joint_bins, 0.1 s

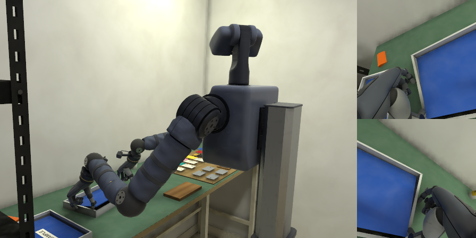R joints 62 8 -83 58 44 -62 62, 631 -10 31, -20 6 -98, 98 -5 -20, 42, tips 14 8 118, 15 86 120, 6 44 74, -10 40 66, -21 39 60. L joints 26 24 -22 85 16 -80 42, 584 264 32, -16 -13 -98, -90 -38 20, 42, tips 14 -8 118, 15 -86 119, 6 -44 74, -10 -40 67, -22 -39 59. Torso joints 827. Base. Camera -377 931 583, 59 -80 -15, -80 -60 3

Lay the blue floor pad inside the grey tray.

128 129 128 129 128 128 128 113 128 128 128 128 128 128 128 128 128 128 128 128 128 128 128 128 128 128 128 128 128 128 115 128 128 128 128 128 128 128 128 128 128 128 128 128 128 128 128 128 128 128
